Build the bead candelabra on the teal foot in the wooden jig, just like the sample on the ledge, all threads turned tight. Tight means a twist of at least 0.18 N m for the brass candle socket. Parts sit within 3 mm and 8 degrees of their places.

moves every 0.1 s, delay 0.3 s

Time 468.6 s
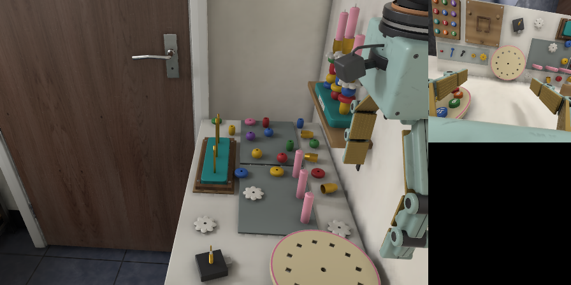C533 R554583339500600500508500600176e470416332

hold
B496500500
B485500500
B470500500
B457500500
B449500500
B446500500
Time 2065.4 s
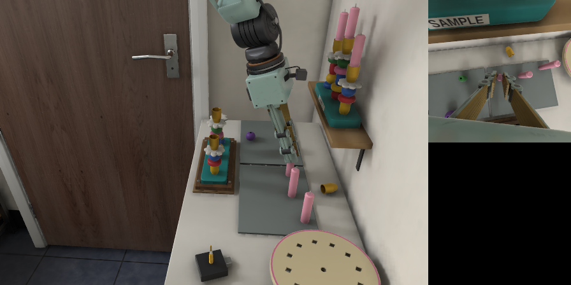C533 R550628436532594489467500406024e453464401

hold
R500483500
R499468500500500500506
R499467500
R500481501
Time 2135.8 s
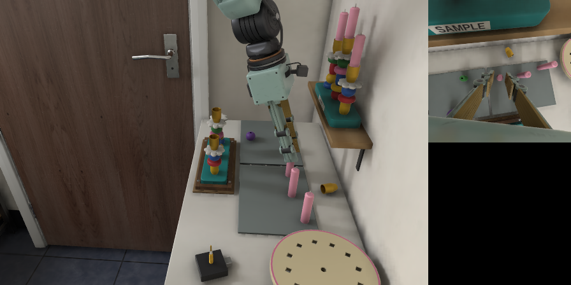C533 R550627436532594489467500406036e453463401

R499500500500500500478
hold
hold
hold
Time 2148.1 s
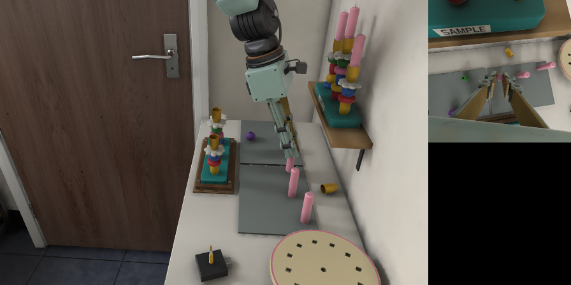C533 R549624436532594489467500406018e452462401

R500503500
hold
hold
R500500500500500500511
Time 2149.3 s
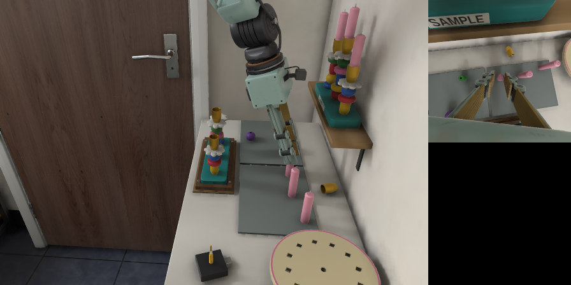C533 R549628436533594489467500406030e453464401

R500480500
R500493500
hold
hold
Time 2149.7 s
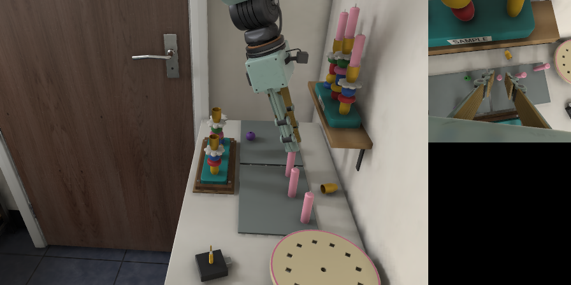C533 R549616436533594489467500406036e449457399

hold
hold
hold
R501515500
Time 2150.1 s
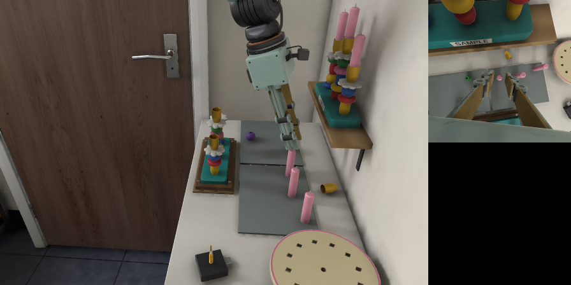C533 R549616436532594489467500406036e449456399

R501530500
R501533500
R499522499
R500509500501500500500
R500505500
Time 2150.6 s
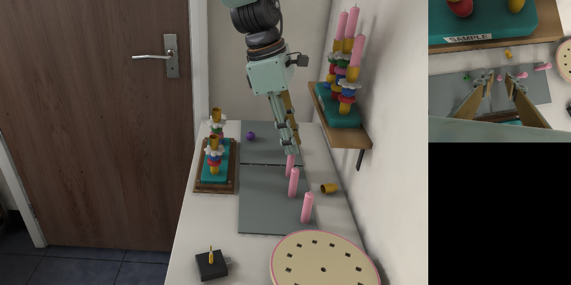C533 R550626436532594488467499406036e452462401

hold
R500499500500500500478
R500499500
hold
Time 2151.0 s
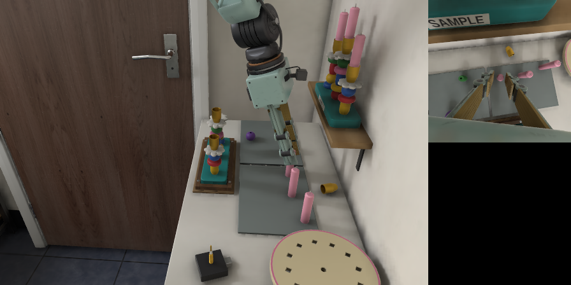C533 R550628436532594489467500406036e453464401

hold
hold
hold
R500501500500500500493
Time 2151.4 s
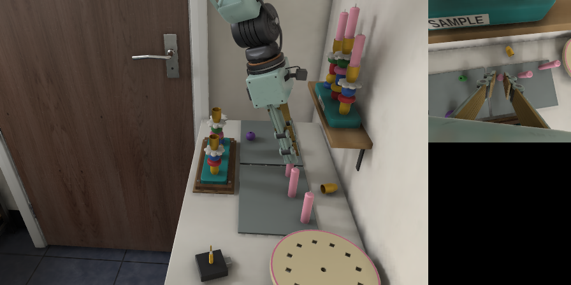C533 R550628436532594489467500406019e453464401

R500501500500500500504
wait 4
R500491500
R500484500
R499490500
R501504500
R501512500
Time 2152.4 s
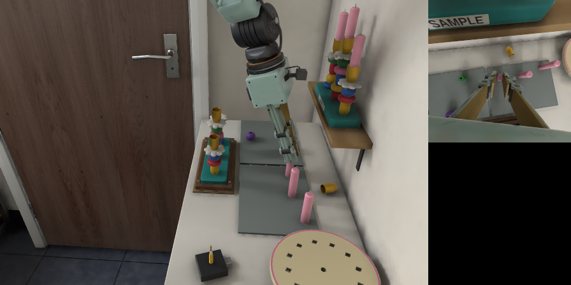C533 R550626436532594489467500406019e452462400

R500509500
R500506500
hold
hold
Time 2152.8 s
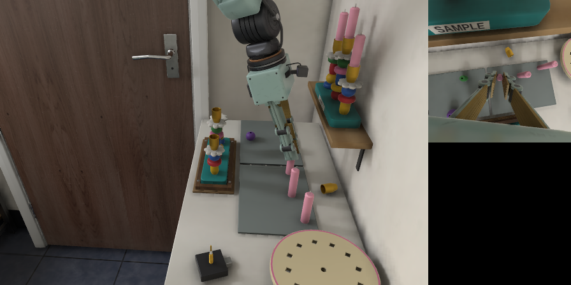C533 R550627436532594489467500406019e453463401

hold
R500500500500500500511
hold
hold
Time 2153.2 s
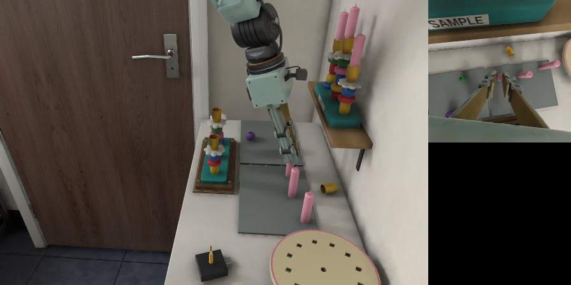C533 R550628436532594489467500406019e453464401

hold
hold
hold
R500483500
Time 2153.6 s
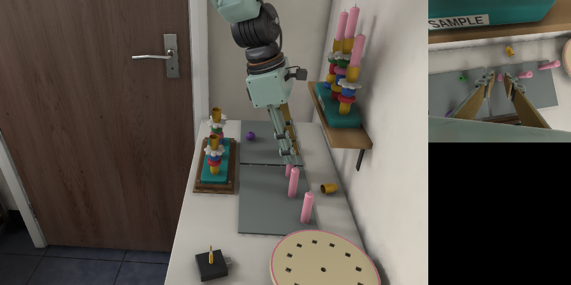C533 R550628436532594489467500406030e453464401

R500468500500500500506
R499467500
R500481501
R500493500
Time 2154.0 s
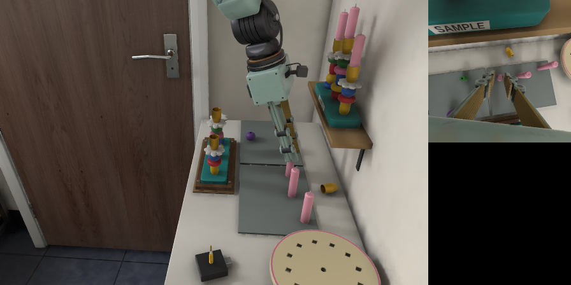C533 R550619436533594489467501406034e451459400

hold
hold
hold
hold
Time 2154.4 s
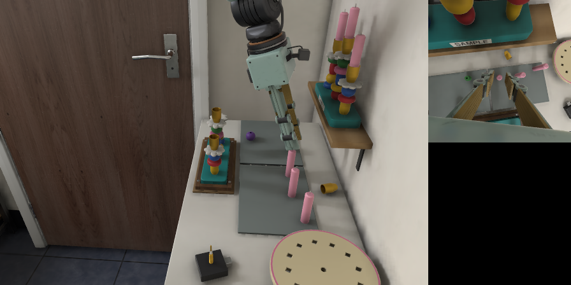C533 R549616436532594489467500406036e449456398

hold
R500516500
R500530500
R501533500
R500522500
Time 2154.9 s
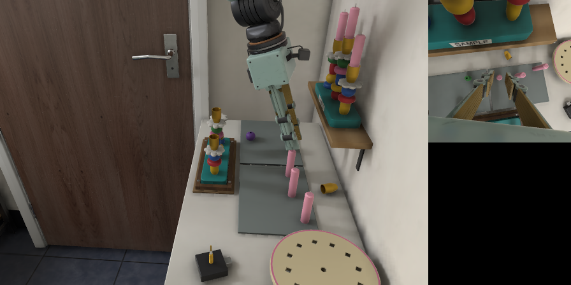C533 R549617436532594489467500406036e450458399

R500510500
hold
hold
R499499500500500500478
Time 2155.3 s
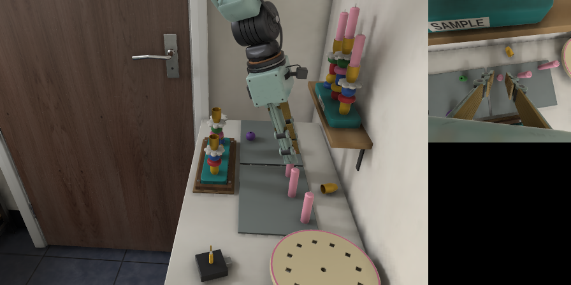C533 R550628436532594489467500406036e453464401

hold
R500500500
hold
hold
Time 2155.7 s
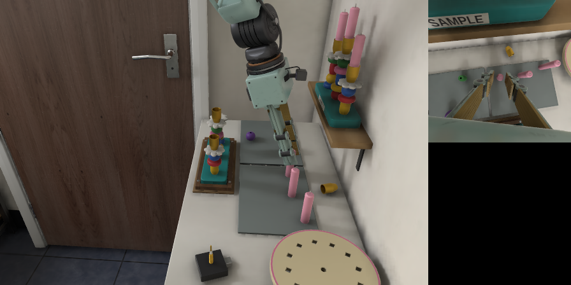C533 R549628436532594489467500406035e453464401

hold
hold
R500500500500500500493
R500500500500500500504
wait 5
R500491500
R500484500
R499490500
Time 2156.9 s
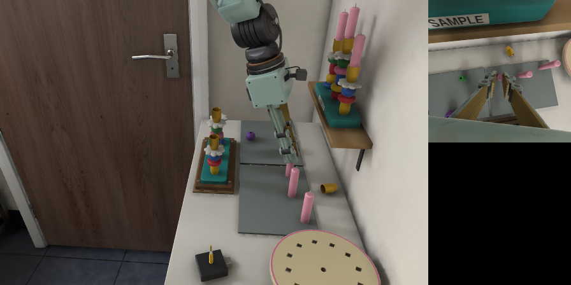C533 R549628436532594489467500406018e453464401

R500504500
R501512501
R500510501
R500506500
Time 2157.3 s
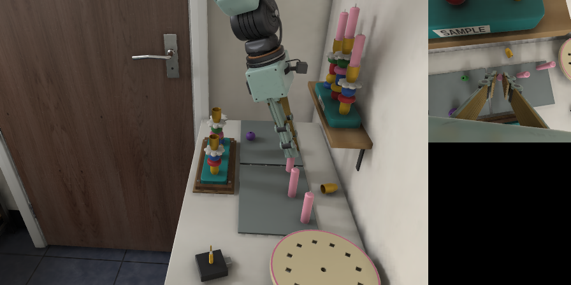C533 R549625436532594489467500406018e452462401

hold
R500500500
hold
hold
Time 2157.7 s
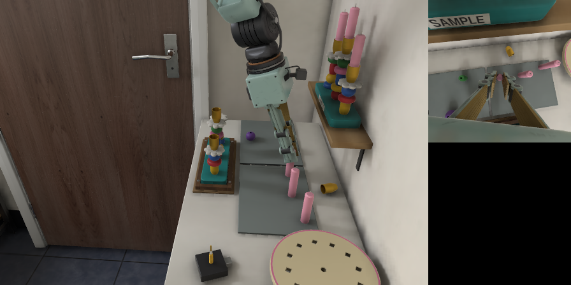C533 R549628436532594489467500406018e453464401

hold
R500500500500500500511
hold
hold
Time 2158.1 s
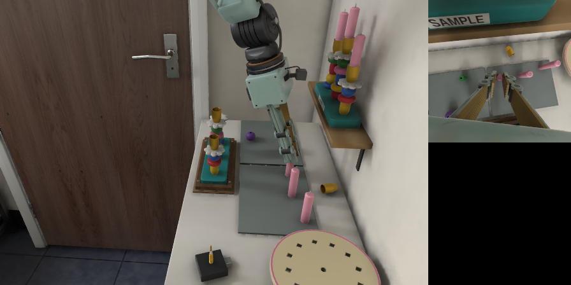C533 R549628436532594489467500406018e453464401

hold
hold
hold
hold
hold
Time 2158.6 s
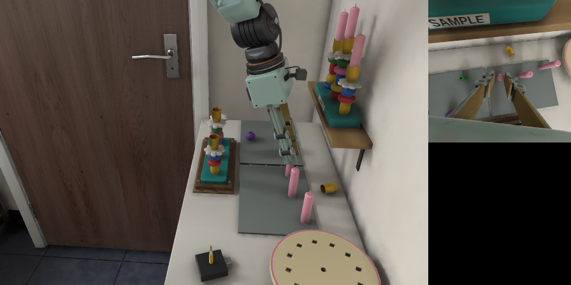C533 R549628436532594489467500406030e453464401

hold
R500483500
R500468500500500500506
R499467500
R500481500
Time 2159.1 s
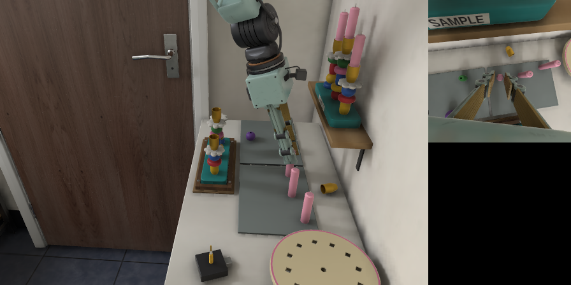C533 R550624436532594489467500406030e452462401

R500493499
hold
hold
hold
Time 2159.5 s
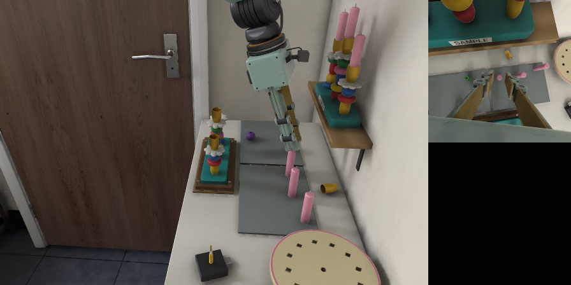C533 R549616436532594489467500406036e449456399

hold
hold
R500515501
R501530501
R501533500
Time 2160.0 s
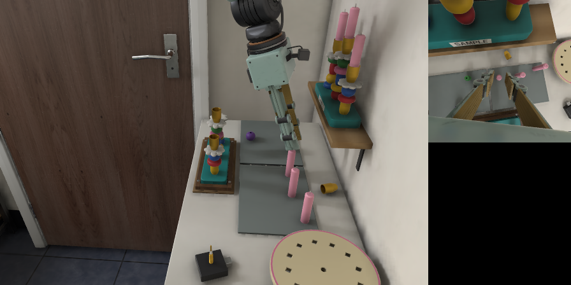C533 R549616436532594489467500406036e449456399

R500522499
R499509500
hold
R500501500
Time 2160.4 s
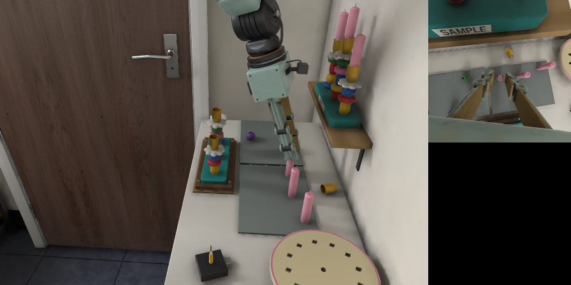C533 R550626436532594488466500406036e453463401

R500500500500500500478
hold
hold
hold
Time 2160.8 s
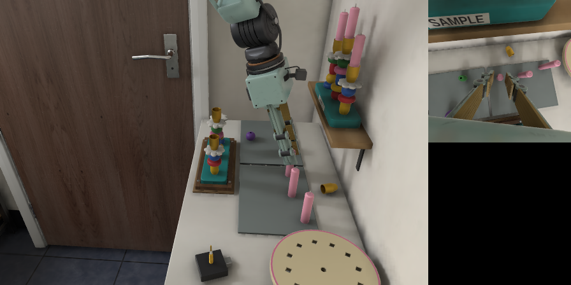C533 R550628436532594489467500406036e453464401

hold
hold
R500500500500500500493
R500500500500500500504
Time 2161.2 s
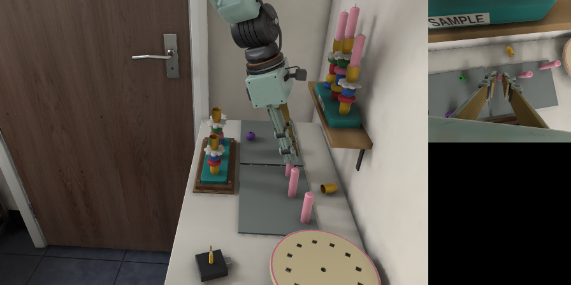C533 R549628436532594489467500406018e453464401

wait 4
R500491500
R500484500
R500490500
R501504500
R501512500
R500510500
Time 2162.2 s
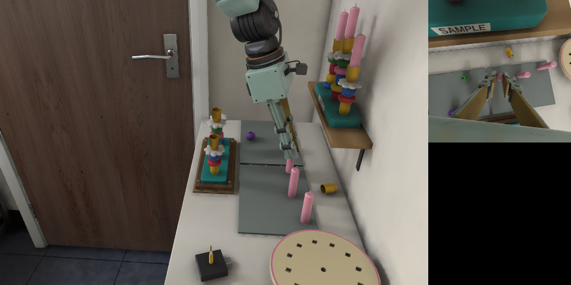C533 R549624436532594489467500406018e451461400

hold
hold
hold
hold
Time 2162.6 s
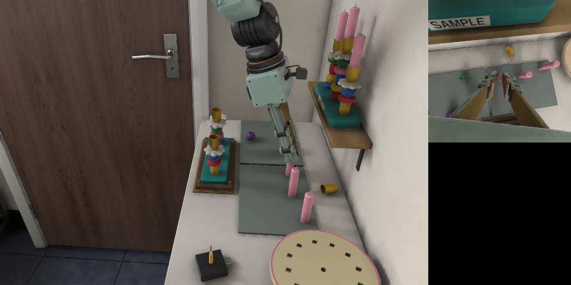C533 R550628436532594488467500406018e453464401

R500501500500500500511
hold
hold
hold
hold
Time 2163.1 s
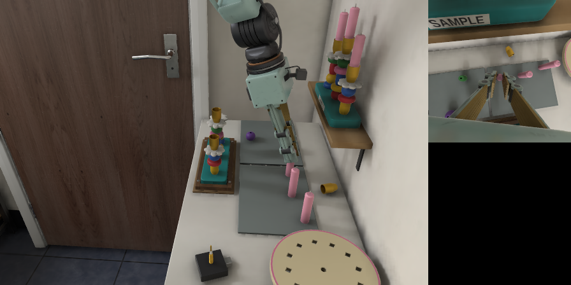C533 R550628436532594489467500406021e453464401

hold
R500483500
R500468500500500500506
R499466500
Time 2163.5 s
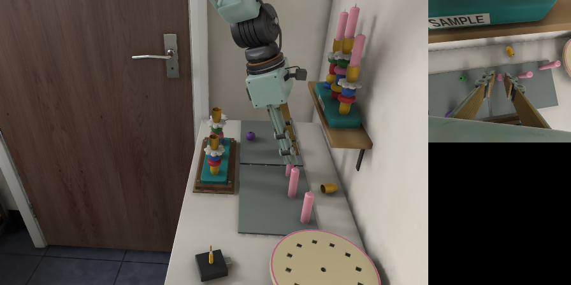C533 R549628436532594489467500406030e453464401

R500481500
R500493499
hold
hold
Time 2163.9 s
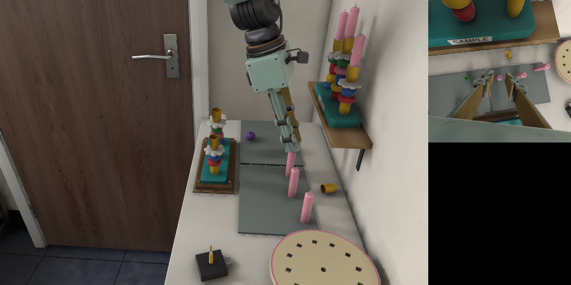C533 R549616436532594489467500406036e449457399

hold
hold
hold
R500516501
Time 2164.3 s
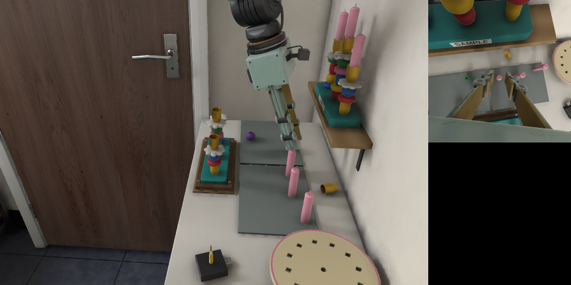C533 R549616436532594489467500406036e449456399

R500530501
R501533500
R500522500
R500510500
hold
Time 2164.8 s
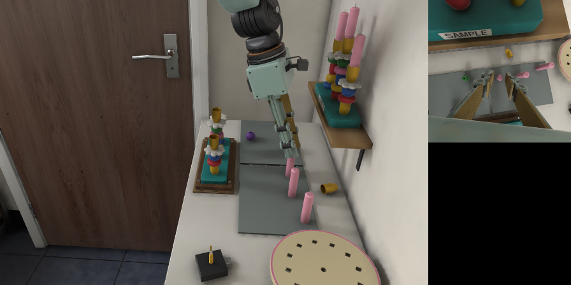C533 R550626436532594488467499406036e452462401

hold
R500499500500500500478
hold
hold
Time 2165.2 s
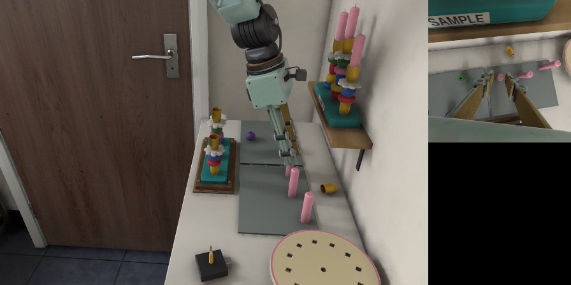C533 R550628436532594489467500406036e453464401

hold
hold
hold
R500500500500500500493
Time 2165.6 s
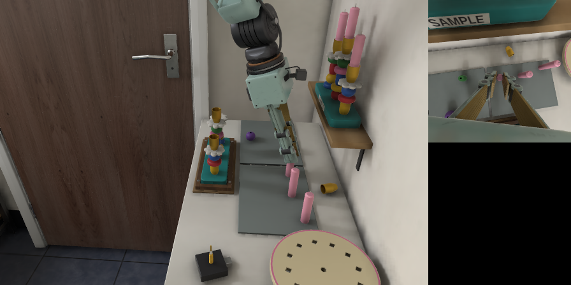C533 R550628436532594488467500406018e453464401

R500500500500500500504
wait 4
R500491500
R500484500
R499490500
R500504500
R501512500
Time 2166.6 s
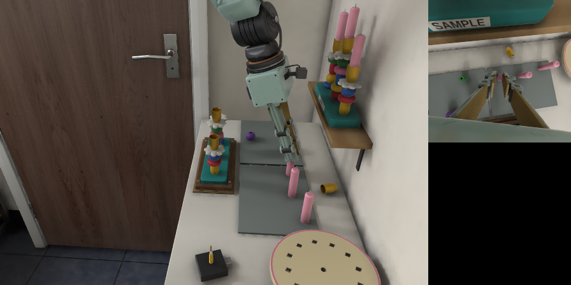C533 R550624436533594489467500406018e452462401

R500510500
R500506500
R500502500
hold
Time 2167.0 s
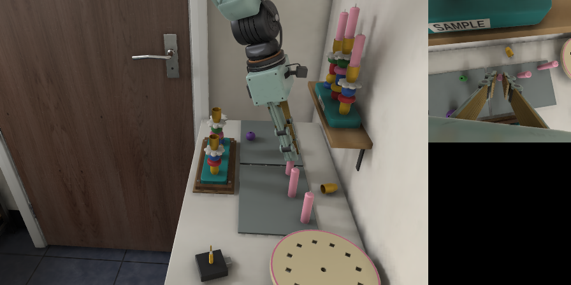C533 R550627436532594488467500406018e453464401

hold
R500500500500500500511
hold
hold
hold
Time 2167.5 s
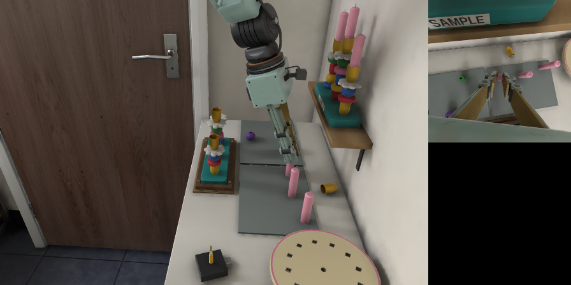C533 R550628436532594488467500406018e453464401

hold
hold
hold
hold
